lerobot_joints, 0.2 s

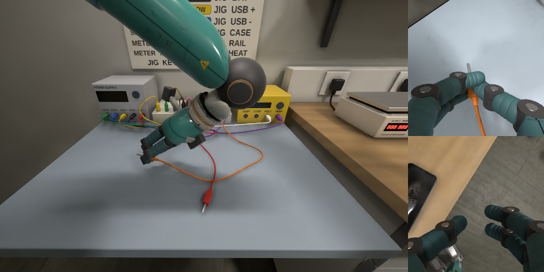R joints 74 84 -58 107 -101 98 -21, 451 -420 233, 14 -31 -94, -51 -84 20, 19, tips 0 -19 146, 12 18 147, -12 17 147. L joints 92 36 -108 91 -96 101 59, 408 258 52, -11 73 -68, 94 -15 -32, 0, tips 0 4 143, 12 1 142, -12 -14 148. Torso joints 487. Base. Head 24 31. Camera 190 37 268, 78 35 -52, 41 -91 0
{"right_j1.pos": 74.1, "right_j2.pos": 84.3, "right_j3.pos": -57.8, "right_j4.pos": 107.5, "right_j5.pos": -100.9, "right_j6.pos": 98.0, "right_j7.pos": -21.1, "right_grip.pos": 15, "right_thumb_x.pos": 0.0, "right_thumb_y.pos": -18.8, "right_thumb_z.pos": 145.6, "right_index_x.pos": 11.5, "right_index_y.pos": 17.5, "right_index_z.pos": 146.9, "right_middle_x.pos": -11.5, "right_middle_y.pos": 17.4, "right_middle_z.pos": 146.8, "left_j1.pos": 91.8, "left_j2.pos": 35.7, "left_j3.pos": -108.4, "left_j4.pos": 91.0, "left_j5.pos": -95.6, "left_j6.pos": 101.0, "left_j7.pos": 58.5, "left_grip.pos": 0, "left_thumb_x.pos": 0.0, "left_thumb_y.pos": 4.5, "left_thumb_z.pos": 143.4, "left_index_x.pos": 11.5, "left_index_y.pos": 1.4, "left_index_z.pos": 142.0, "left_middle_x.pos": -11.5, "left_middle_y.pos": -14.2, "left_middle_z.pos": 147.6, "t1.pos": 487.5, "forward.pos": 0.0, "left.pos": 0.0, "turn_left.pos": 0.0, "pan.pos": 24.0, "tilt.pos": 31.1}

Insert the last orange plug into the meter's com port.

{"right_j1.pos": 74.1, "right_j2.pos": 84.4, "right_j3.pos": -57.7, "right_j4.pos": 107.5, "right_j5.pos": -100.9, "right_j6.pos": 98.0, "right_j7.pos": -21.1, "right_grip.pos": 15, "right_thumb_x.pos": 0.0, "right_thumb_y.pos": -18.3, "right_thumb_z.pos": 145.2, "right_index_x.pos": 11.5, "right_index_y.pos": 17.3, "right_index_z.pos": 146.3, "right_middle_x.pos": -11.5, "right_middle_y.pos": 17.3, "right_middle_z.pos": 146.9, "left_j1.pos": 93.6, "left_j2.pos": 35.8, "left_j3.pos": -109.9, "left_j4.pos": 91.6, "left_j5.pos": -93.9, "left_j6.pos": 100.2, "left_j7.pos": 58.7, "left_grip.pos": 0, "left_thumb_x.pos": 0.0, "left_thumb_y.pos": -21.3, "left_thumb_z.pos": 125.6, "left_index_x.pos": 11.5, "left_index_y.pos": 16.4, "left_index_z.pos": 132.6, "left_middle_x.pos": -11.5, "left_middle_y.pos": 18.0, "left_middle_z.pos": 129.7, "t1.pos": 487.1, "forward.pos": 0.1, "left.pos": 0.0, "turn_left.pos": 0.0, "pan.pos": 23.8, "tilt.pos": 31.2}
